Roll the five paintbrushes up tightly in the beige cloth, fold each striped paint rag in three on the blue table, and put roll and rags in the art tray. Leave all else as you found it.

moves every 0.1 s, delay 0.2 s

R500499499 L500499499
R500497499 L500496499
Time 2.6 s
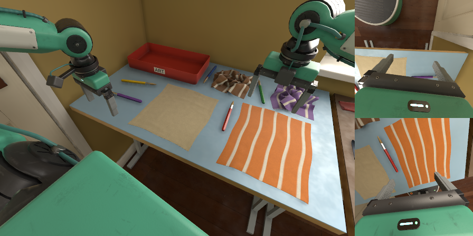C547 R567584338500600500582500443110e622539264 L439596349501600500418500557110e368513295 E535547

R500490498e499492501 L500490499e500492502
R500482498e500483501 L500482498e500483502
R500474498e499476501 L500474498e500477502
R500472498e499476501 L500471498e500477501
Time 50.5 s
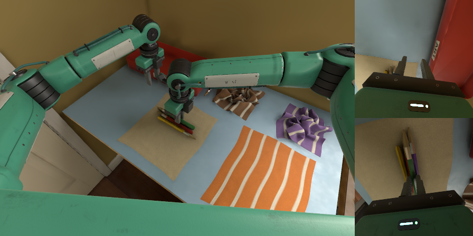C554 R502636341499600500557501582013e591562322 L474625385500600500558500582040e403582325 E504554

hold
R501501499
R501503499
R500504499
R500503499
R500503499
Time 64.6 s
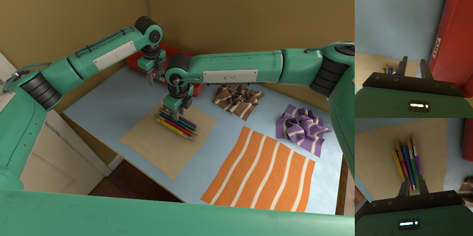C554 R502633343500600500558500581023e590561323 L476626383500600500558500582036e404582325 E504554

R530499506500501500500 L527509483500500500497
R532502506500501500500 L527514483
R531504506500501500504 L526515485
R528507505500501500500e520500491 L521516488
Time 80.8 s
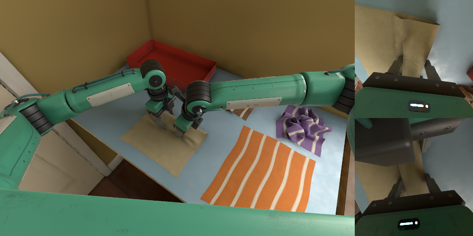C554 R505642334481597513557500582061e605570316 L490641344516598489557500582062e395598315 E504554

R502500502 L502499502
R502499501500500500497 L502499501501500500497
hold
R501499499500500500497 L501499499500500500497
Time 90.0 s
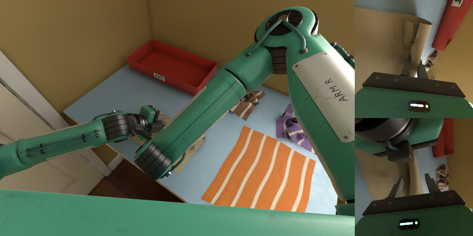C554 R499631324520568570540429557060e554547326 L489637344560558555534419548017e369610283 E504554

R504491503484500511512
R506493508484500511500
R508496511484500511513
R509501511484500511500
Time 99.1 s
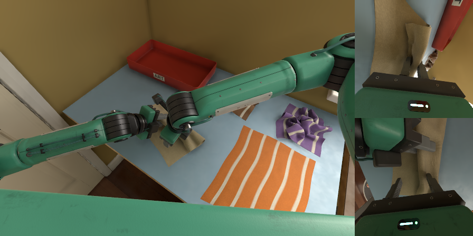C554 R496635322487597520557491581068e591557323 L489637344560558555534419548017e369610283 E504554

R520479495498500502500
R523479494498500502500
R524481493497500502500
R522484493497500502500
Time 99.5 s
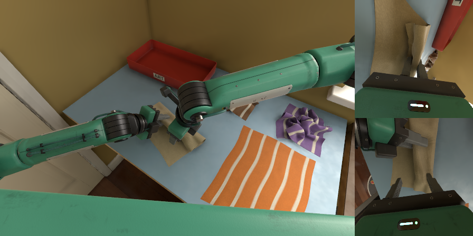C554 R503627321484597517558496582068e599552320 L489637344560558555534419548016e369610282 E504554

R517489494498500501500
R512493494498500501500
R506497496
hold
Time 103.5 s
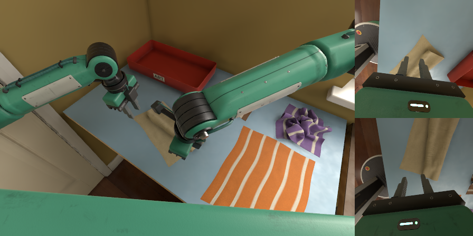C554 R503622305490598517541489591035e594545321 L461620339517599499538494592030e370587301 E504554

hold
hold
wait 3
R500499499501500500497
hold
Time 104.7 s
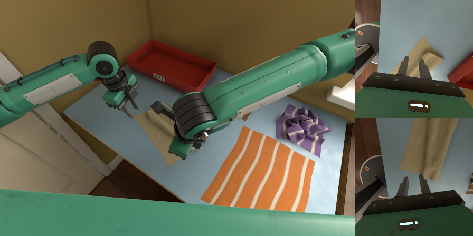C554 R503622305491598517541488591029e594545322 L461620339516599499538494592030e370587302 E504554

R498504503499504500497 L504504499500504500497
R494509508499508500495 L506509498501508500500
R492512510499509500500 L508512498501510501500
R492512510499509500500 L507512498501510501496
R493512510499510500500 L507512497501510500500
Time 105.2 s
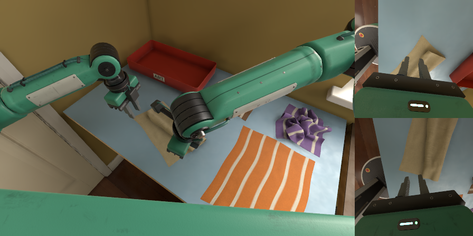C554 R502624307492598517546489588024e592546322 L463622339516599499543494590027e371588302 E504554

R493512510499510500495 L508512496501510500497
R492512509499510500500 L508511497501510501500
R492511510499509500500 L508511498502510501500
R492511510499509500500 L507512498501510500500
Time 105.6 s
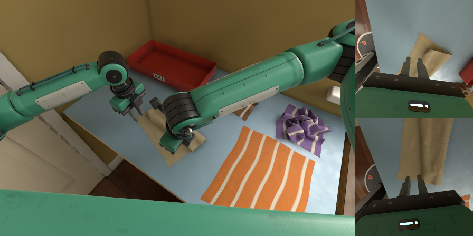C554 R498630312495599516559490580019e587552324 L466629338515599498557493582020e374591303 E504554

R492512510499510500495 L507512497501510500495
R492512510499510500500 L507511497501510501500
R493511510499509500500 L507511497501510501500
R493511509499509500500 L507512498501510500500
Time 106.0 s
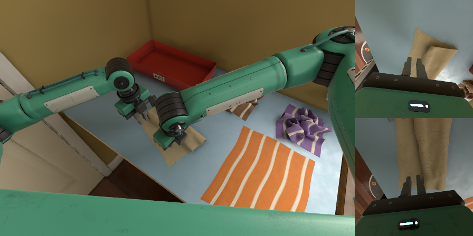C554 R495634316497599514568491573014e584555325 L468633338514599497567493574015e376593304 E504554

R493511509500509499500 L507511498501510500500
R496509506500506500500 L506509498
R499506502500502500497 L504506499501502500497
R502505500 L502504500
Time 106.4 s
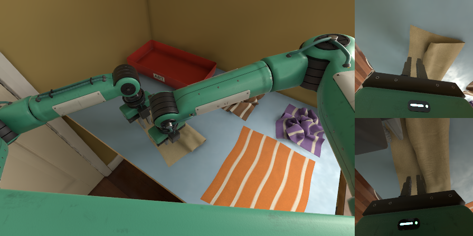C554 R492640320500599513577492563014e580559325 L471638337513599496577492563015e378595305 E504554

R502504500 L501504501
R502504500 L501505501
R502504500 L502504500
R502503500 L502502499
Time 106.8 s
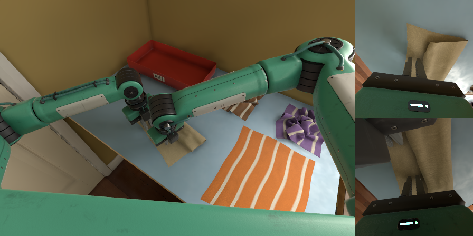C554 R492643321500599513578492562011e579561325 L472641338513599497578492561012e379596305 E504554

hold
hold
R501501500500500500503 L502500500499500501505
R502501500500500501505 L502500500499500501509
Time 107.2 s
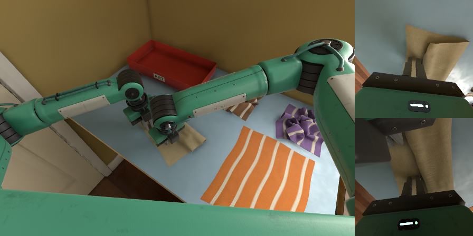C554 R492643322500599513578492562012e580561326 L472642338513599497578492562012e379597305 E504554

R502501500 L503500501499500502500
R502501500 L503501501499500501505
R502501500499500500500 L503500501499500501500
R503501500499500500505 L502500501500500501504
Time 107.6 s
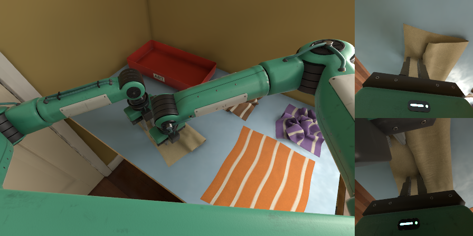C554 R492643322499599513578493562017e581562325 L473642338511599496579494562021e381597306 E504554

L503500501500500501500
R502501500500500501500 L503500501500500500505
R502501500 L503500501500500500500
R502501500500500500504 L503500501500500500504
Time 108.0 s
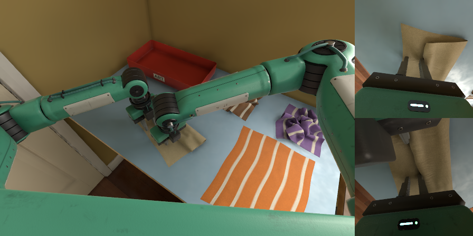C554 R493643322498599512578494562022e581562325 L474642339510599495579496562030e382597307 E504554

R502501500500500500500 L503500502
R502501500500500500503 L503500501500500501505
R502501501 L503500501
R502501500500500500500 L503500501500500500504
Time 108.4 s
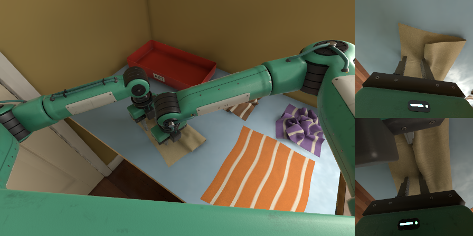C554 R493643322497599511578495562026e582562325 L475642339510599494579496562039e383597308 E504554

R502501500 L502500501
R502501500500500500504 L503500501500500500505
R502501500 L503500502
R502501500500500500503 L503500502500500500504
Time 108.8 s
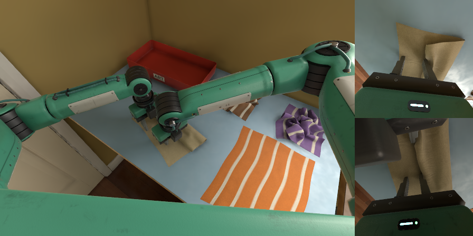C554 R493643323497599511578496562029e583562325 L475642340509599494579497562048e385597309 E504554

R502501500 L503500501
R502501500 L503500501500500500504
R502501501500500500500 L503500501
R503501501500500500504 L503500501500500500505
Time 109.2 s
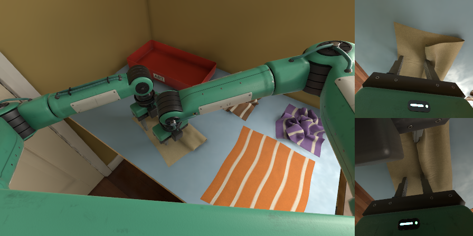C554 R494643323497599511578496562036e584562325 L476642341508599493579498562057e386597310 E504554

L503500501
L502500501
L502500501
hold
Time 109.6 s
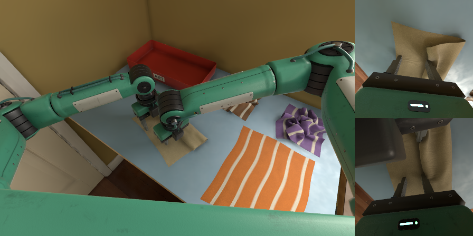C554 R494643324496599510578497562040e585562324 L477642341508599493579498562066e387597311 E504554

R502501500
hold
hold
hold
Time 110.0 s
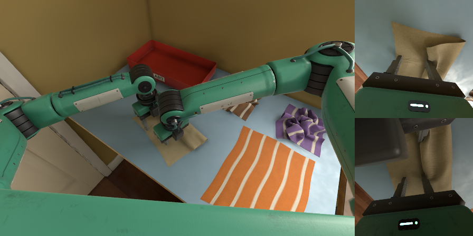C554 R494643324496599510578497562040e585562324 L478642342508599493579498562066e388597311 E504554

R502501500500500500503 L501500500500500500503
R502501500500500500506 L501500500500500500505
R502501500 L502500500
R502501500500500500503 L502500500
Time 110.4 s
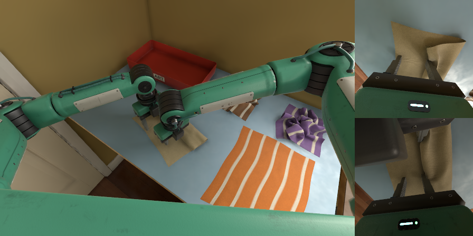C554 R495643324496599510578497562043e585562324 L478642342508599493579498562069e388597311 E504554

R503501500 L502500501
R503501500500500500503 L502500501501500500505
R502501501
R502501500500500500503 L501500500
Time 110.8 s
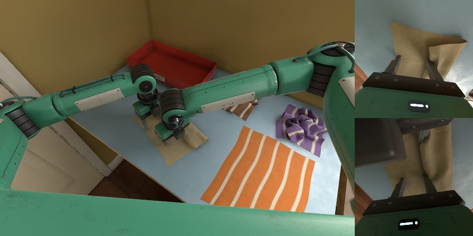C554 R495643324496599510578497562052e586562324 L478642342508599493579499562076e388597312 E504554

R502501500 L502500501
R502501500501500500503 L502500501500500499505
R502501501 L502500501
R502501500500500499503 L501500500500500500500
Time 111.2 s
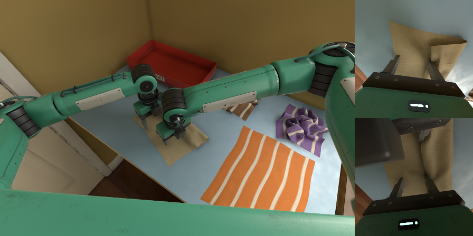C554 R496643325495599509578498562055e587562324 L479642343507599493579498562076e389597312 E504554

R502501500 L502500501
R502501500500500500503 L502500501500500500505
R503501501
L501500500
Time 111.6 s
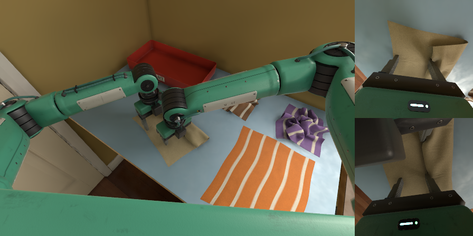C554 R496643325495599509578498562061e587562324 L479642343507599492579499562081e389597312 E504554

R502501500 L501500500
hold
L501500500
hold
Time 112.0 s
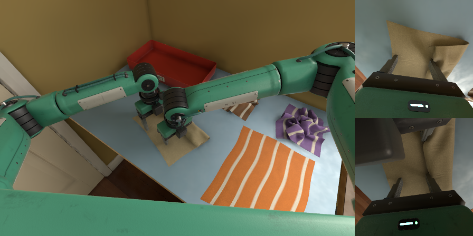C554 R497643326495599509578498562064e588562324 L479642343507599492579499562086e390597312 E504554

R501501499500500500503 L501500500501500500503
R502501500
R502501500500500500506 L501500500500500500503
R502501500 L502500500
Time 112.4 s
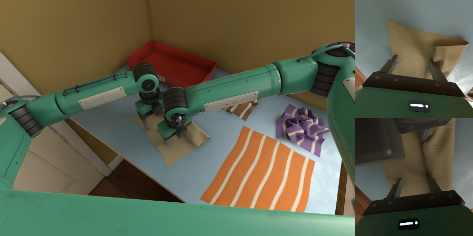C554 R497643326495599509578498562064e588562324 L480642343507599493579499562089e390597312 E504554

R502501500500501500508 L502500501500500500503
R502501500
R502501500500500500503 L501500500
R502501500 L502500500
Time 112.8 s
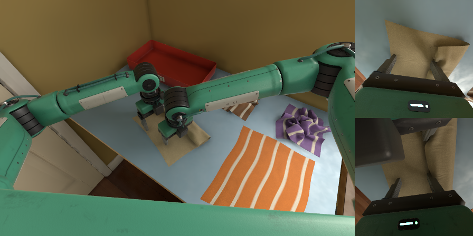C554 R497643326495599509579498562072e589562323 L480642344507599492579499562095e390597313 E504554

R502501500500500500503 L502500501500500500505
R502501500 L502500501
R502501500500500499503 L502500501500500500503
R502501500
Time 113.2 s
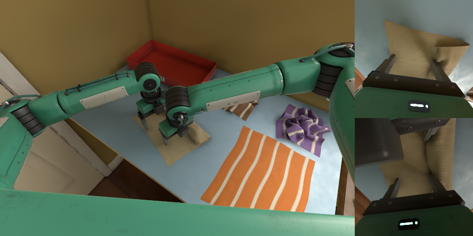C554 R498643326494599509579499562078e590562323 L481642344507599492579499562099e391597313 E504554

R502501501 L502500500500500500503
R503501501 L502500500
R503501501501500500505 L502500500500500500503
hold
